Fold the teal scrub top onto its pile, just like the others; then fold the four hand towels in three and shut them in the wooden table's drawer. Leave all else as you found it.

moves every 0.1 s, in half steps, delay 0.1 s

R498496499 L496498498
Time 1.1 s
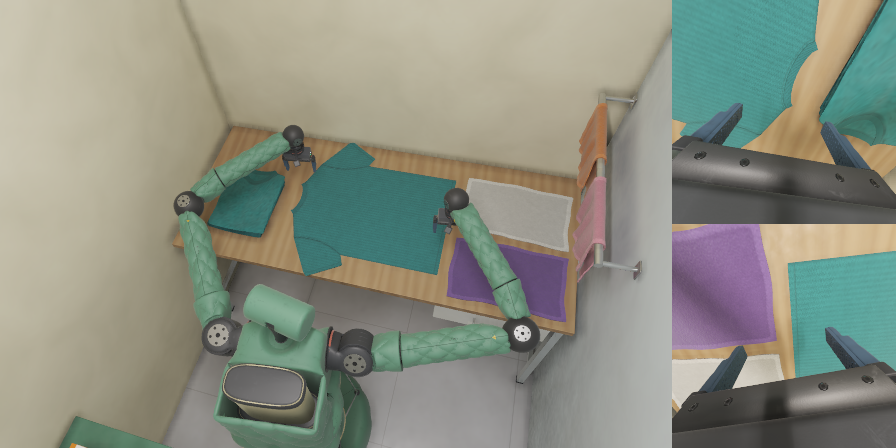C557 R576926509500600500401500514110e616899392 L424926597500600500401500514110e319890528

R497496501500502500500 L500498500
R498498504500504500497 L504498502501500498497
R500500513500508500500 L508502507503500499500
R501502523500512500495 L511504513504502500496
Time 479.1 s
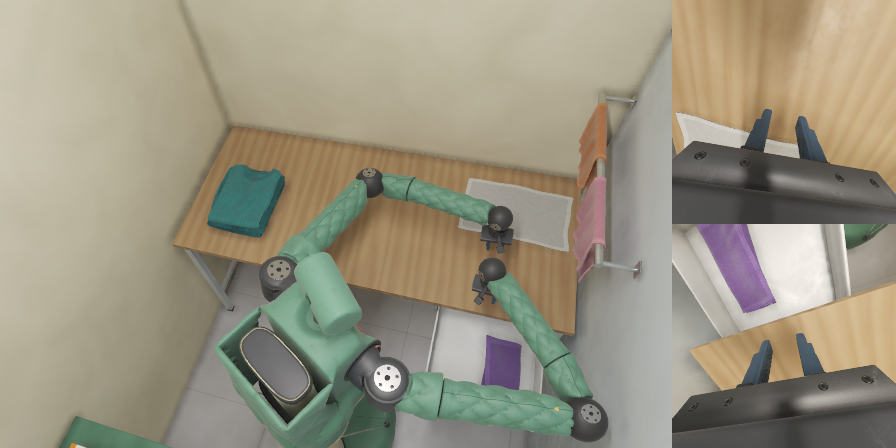C557 R601932446507600496407508537035e639872328 L615932500508600498404508527035e494886546

R483490589501498498500 L483490589
R482492591501496498500e508500602 L483492589499500497500e472500519
R483496589501496498500e503500599 L485496590e473500517
R484498592501496498500e500504600 L483498593e476502514
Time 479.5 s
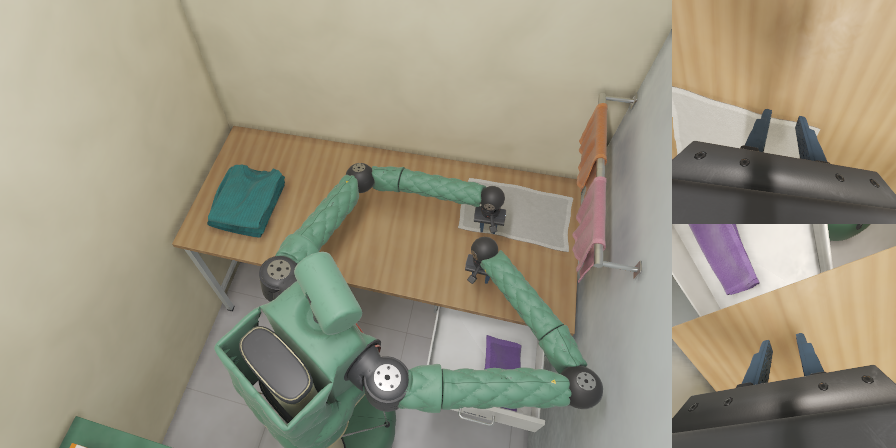C557 R598931464508600496407509535035e640871349 L612931517509600497404509527035e485885551

R486502593 L485502594e483500511
R486504593502498501500 L487504595
R486506593502496501500 L488506596
R486508593501496498500 L487508598
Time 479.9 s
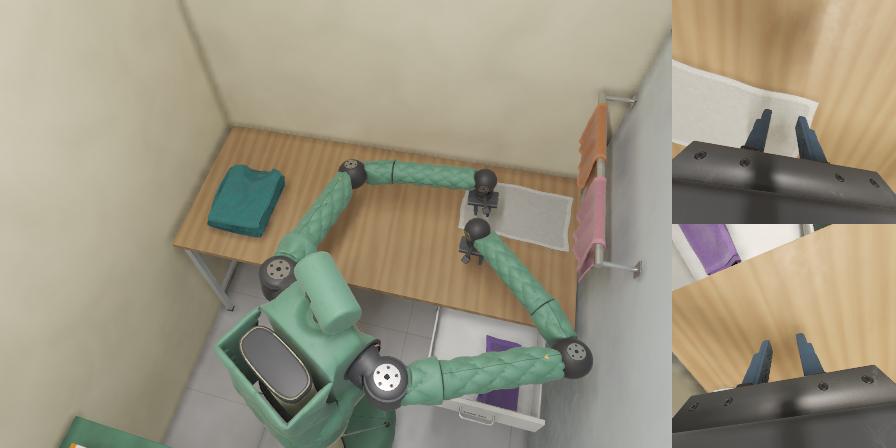C557 R595933484508600497406508533035e638872369 L610933537509600497404509527035e479885555

R486512593501496498500 L487510598
R486514593 L487514595
R489516592501498498500 L488518596e504506497
R489518592501496498500 L490520597e512502495
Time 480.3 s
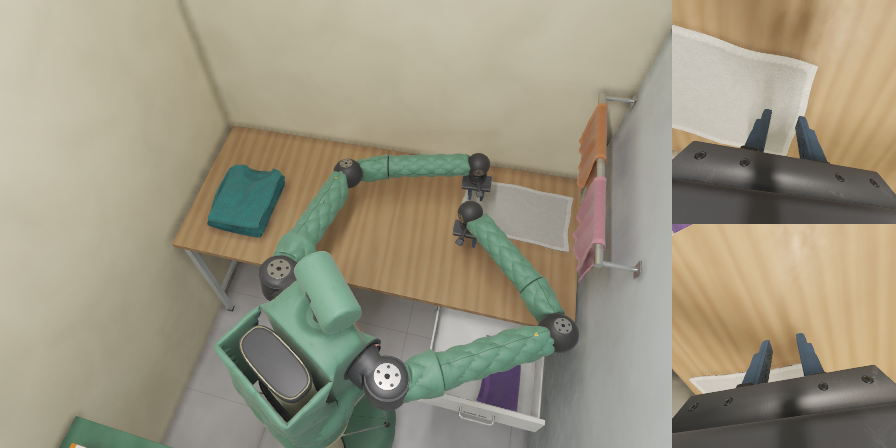C557 R592936504508600497405509531035e633874388 L607937559509600497404509527035e475885556

R491522591 L491520595
R490524588502496501500 L492522594
R493522580 L493522583
R494522570501498498500 L495522572
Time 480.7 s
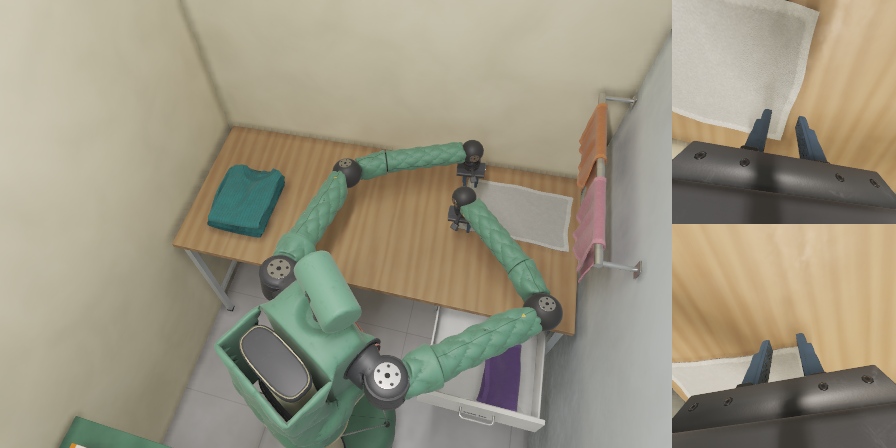C557 R590942524508600497404508528035e626877405 L605942580509600497404509527035e475886556

R494518552501498498500 L496518557
R495512538 L497512544
R500508525 L497506526
R500504513 L500500513
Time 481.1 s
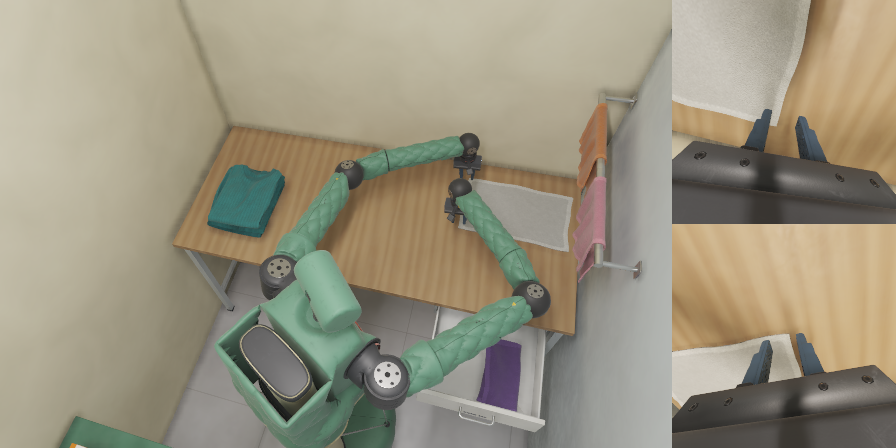C557 R589946534509600497404509527035e622879414 L604946591509600497404509527035e477888555

R500500504 L500498504
hold
hold
L499496497
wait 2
R500496496 L500496496
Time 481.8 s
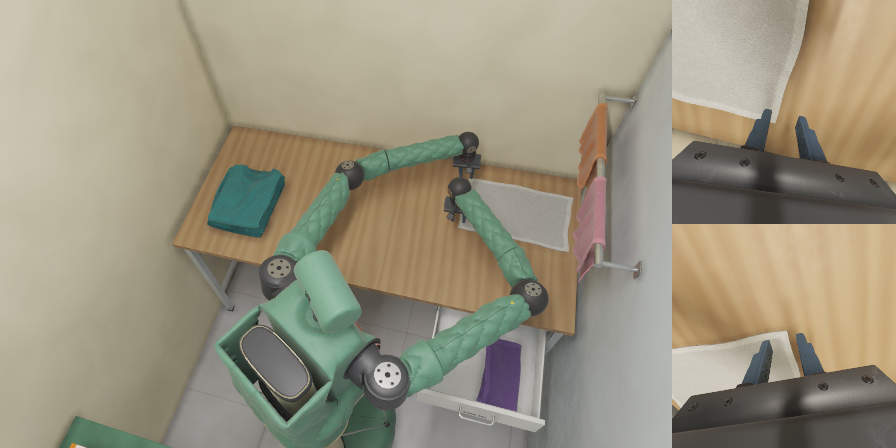C557 R589946535509600497404509527035e621879415 L604946591509600497404509527035e477888555

R503496495 L503496495
hold
hold
hold
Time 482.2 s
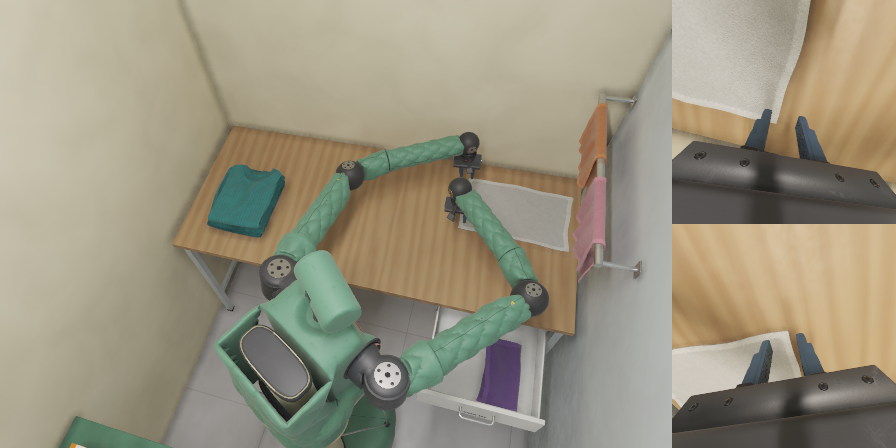C557 R589946534509600497404509527035e621879414 L605946591509600497404509527035e477888555

R503504504 L504502502
R508514511 L511512508
R514526519 L521524516
R521534525 L526534523
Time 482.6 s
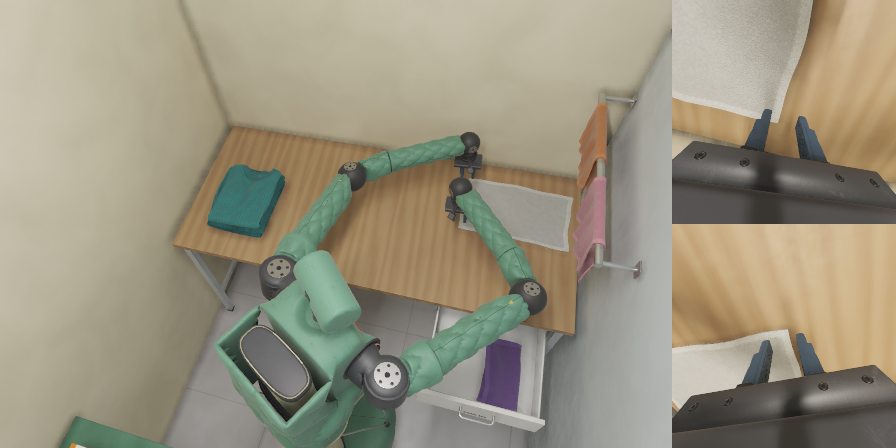C557 R591949537509600497404509527035e620881417 L607950594509600497404509527035e482889552

R522538526 L526538523
R518538521 L522536519
R511532513 L512532511502500501500e568510451
R506530506 L506532506
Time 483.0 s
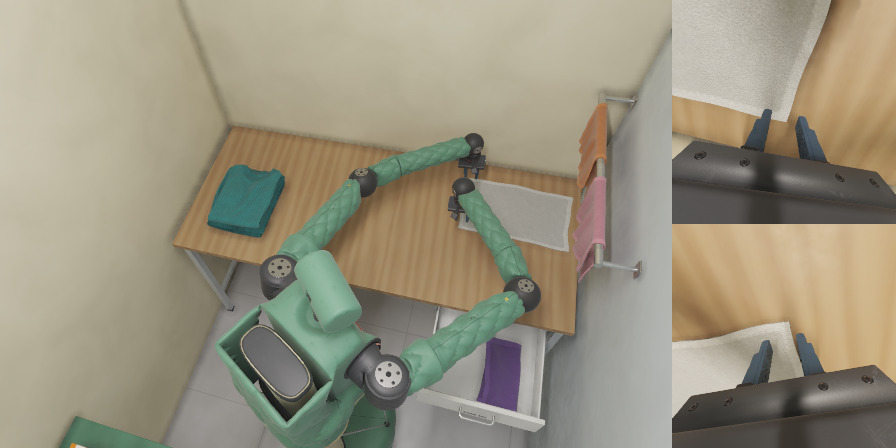C557 R595958543508600497404509527035e617885421 L612959599508600497404509527035e491891547

R502530501 L502528501
R500530500 L500528496
R501528498 L498526495
R499522497 L497520496
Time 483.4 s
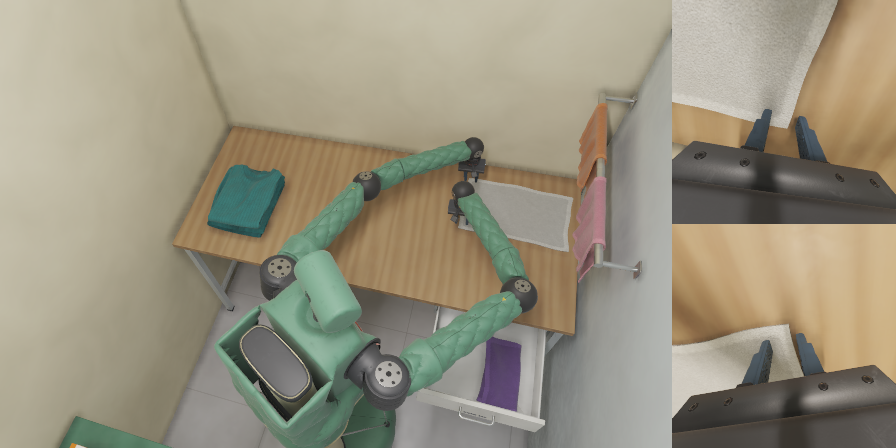C557 R596966543509600497404509527035e616889421 L613966599508600497404509527035e493894544

R499514497 L496512498
R499508497 L497506496
hold
hold
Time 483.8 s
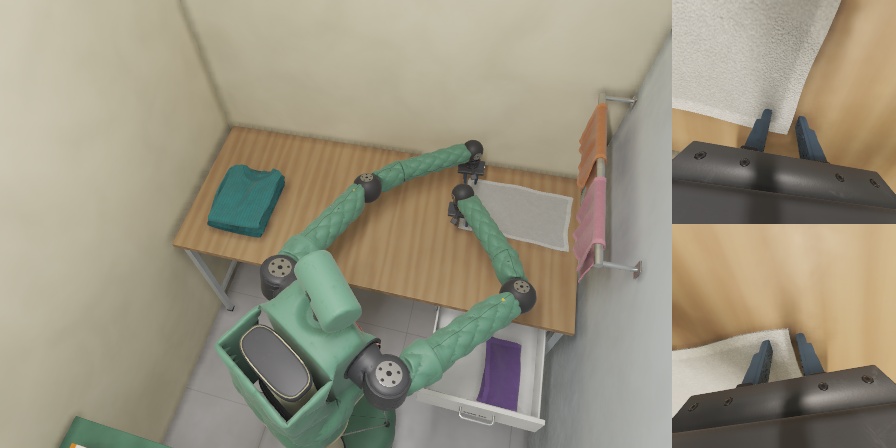C557 R596968543509600497404509527035e616890421 L613968599508600498404509527035e494896544

hold
hold
R501498498500498500496 L500498496500500500495
R502498496500498500490 L501496494500500500490
R505498496 L502496492
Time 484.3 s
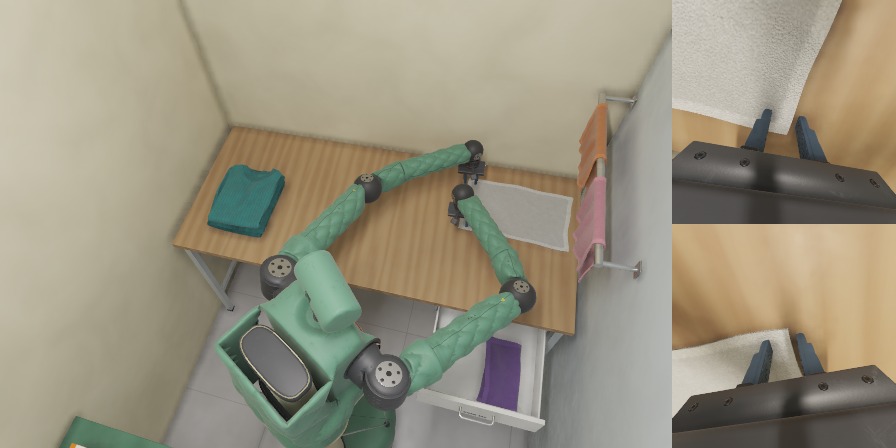C557 R596968543509600497404509527025e616890421 L613968599508600497404509527025e494896543

R505498496502500501494 L503498495500500500494
R505498496 L503498495
R505498496500500500496 L503496495500500500495
R505498496 L504496493
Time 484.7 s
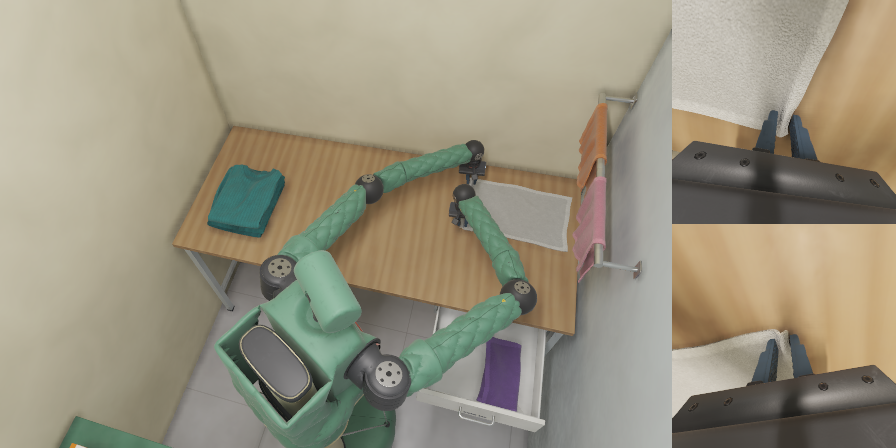C557 R597968543509600498404509527014e616890421 L614968599508600497404509527014e496896542

R504500497500500500495 L502498492500500500496
R505500496 L501498494
R505500496500500500497 L501498494500500500497
R505500496 L503498495
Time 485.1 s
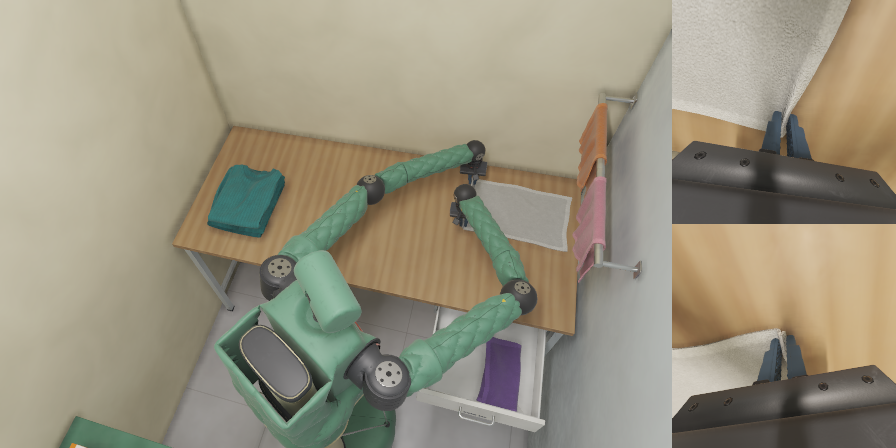C557 R598968542509600498404509527005e616890420 L615968598508600497404509527005e498895541

R505500496 L503498495
R505500496 L501498494
R505500496 L501498494
hold
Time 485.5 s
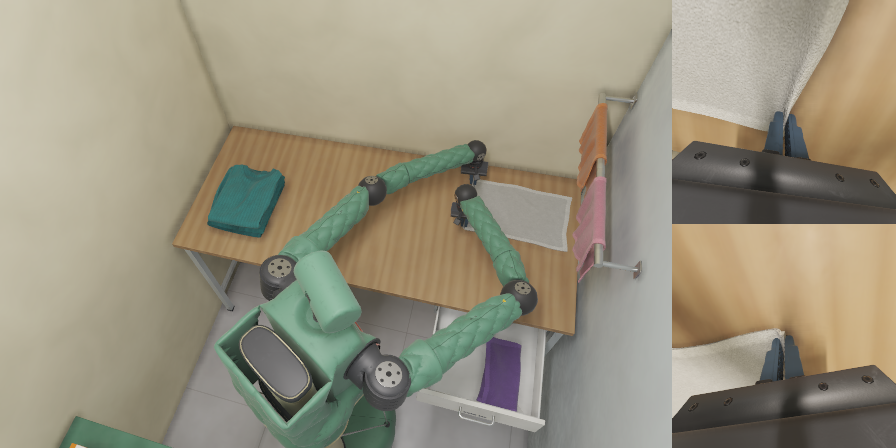C557 R599968542509600498404509527005e616890420 L616968598508600497404509527005e499895540

hold
R502500496
hold
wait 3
R499498497 L496496495501500498500
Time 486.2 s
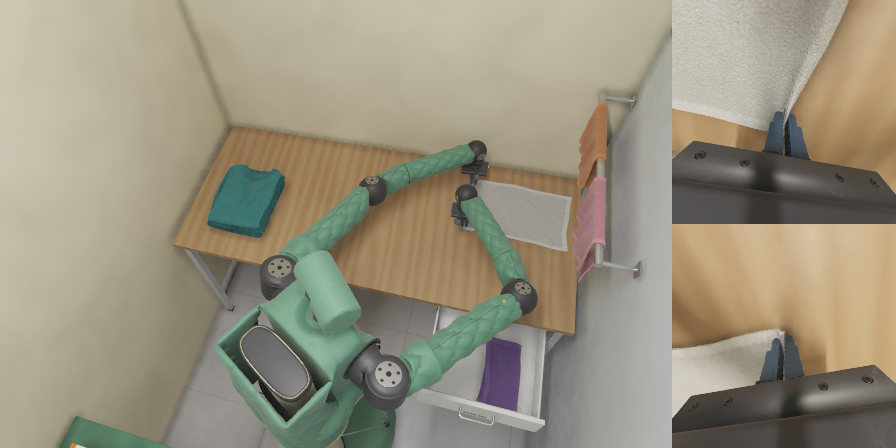C557 R599968542509600498404509527005e617890420 L616968598508600497404509527005e499895540

R496496498499502497500 L494494494
R494492499 L491490495499500497500
R489486499500500496500 L488486498498500495500
R486484497498500495500 L484482500498500495500
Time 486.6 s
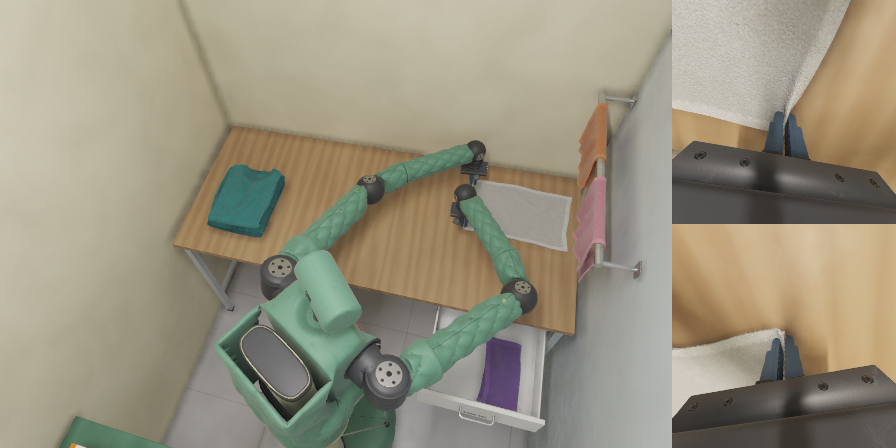C557 R598967542511599497404511527005e616889421 L615967598511599497404511527005e495896543

R482482499498500495500 L482480499498500495500
R479482500498500495500 L478480499499500493500
R472484501498500492500 L473486499498500492500
R463488500498500492500 L465488501497500494500e476506510
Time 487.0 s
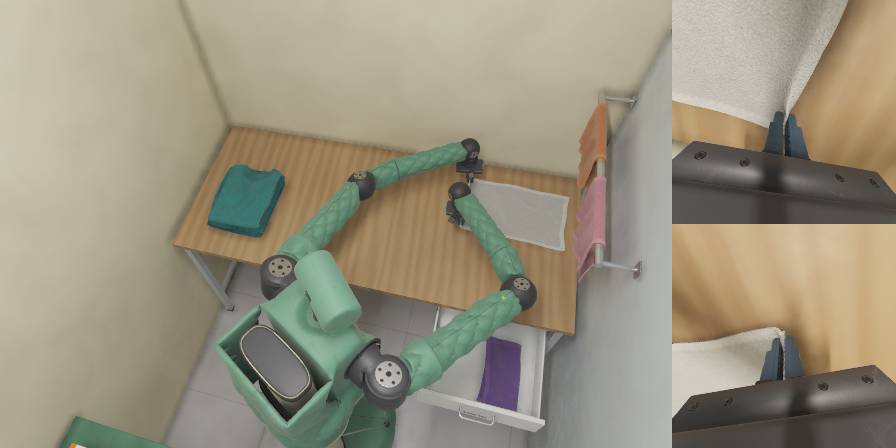C557 R592964543517599496405517527005e615886423 L609964599516599495405517527005e485897549

R454492500 L453490502498500495500
R443494501499500497500 L443490501500500496500
R428494499499500497500 L428494497499500497500
R417494498497500496500 L418494496497500496500
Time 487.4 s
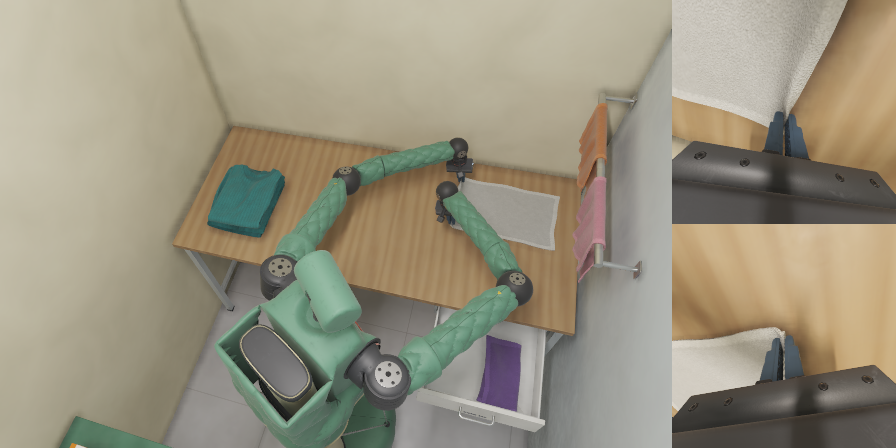C557 R581963543519598495406519527005e612886428 L598963599519598495406519527005e468897557

R412496495497500496500 L411496497497500496500
R406496497499500497500 L406496497497500496500e419510524
R406496497499500497500 L403494497499500497500
R402496496499500497500 L401496498499500497500
